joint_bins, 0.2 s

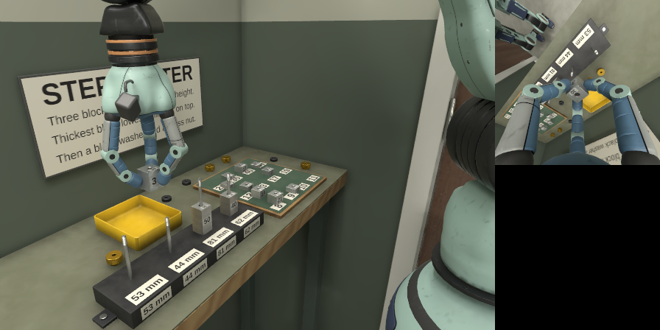R joints -29 10 106 -5 57 16, 380 203 161, 0 -1 -100, 97 25 -1, 24, tips 0 -20 147, 17 10 146, -17 10 147. Torso joints 271. Base. Camera 12 482 354, 54 -75 -38, -82 -58 -1

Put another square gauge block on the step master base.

114 140 121 126 125 143 16 128 128 128 128 128 128 128 128 128 128 128 128 128
